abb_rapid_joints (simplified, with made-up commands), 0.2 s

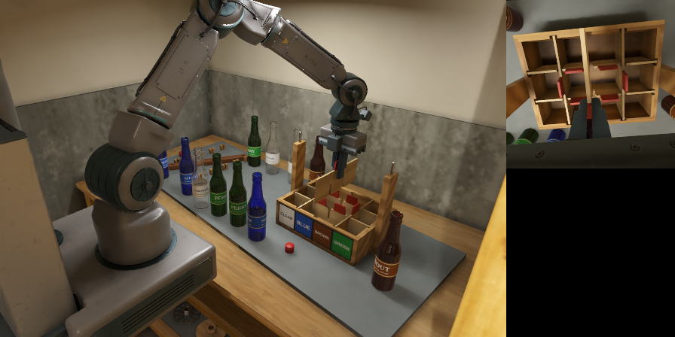R joints -6 38 -38 97 28 55 -38, 553 -191 1039, -1 1 -100, -8 -100 0, 3. Torso joints 604. Base. Camera -243 -594 1477, 67 59 -44, 66 -75 0
MoveAbsJ [-5.9,37.7,-38.4,97.2,27.6,55.3,-38.4], v10, fine, tool0;
g_MoveTo 3.3;
Set_torso [603.8];
Set_base [0.0,0.0,0.0];

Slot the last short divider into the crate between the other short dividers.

MoveAbsJ [-4.8,38.7,-37.6,96.6,28.3,54.5,-39.4], v60, fine, tool0;
g_MoveTo 0.4;
